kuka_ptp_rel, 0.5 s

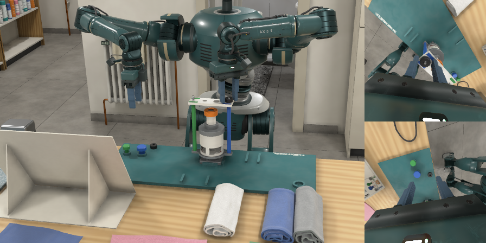R joints 130 61 -122 120 -72 84 -36, 381 -266 195, 0 0 -100, -100 2 0, 54. L joints 116 25 -101 98 113 -87 105, 428 62 242, 1 0 -100, 56 -83 0, 34. Torso joints 414. Base. Camera 2061 303 886, -89 -22 -40, -22 98 -4

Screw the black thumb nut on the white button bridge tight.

L: PTP_REL {A1 2.64, A2 -0.70, A3 -3.30, A4 -0.23, A5 2.45, A6 2.16, A7 24.08}
L: GRIP(0.0)
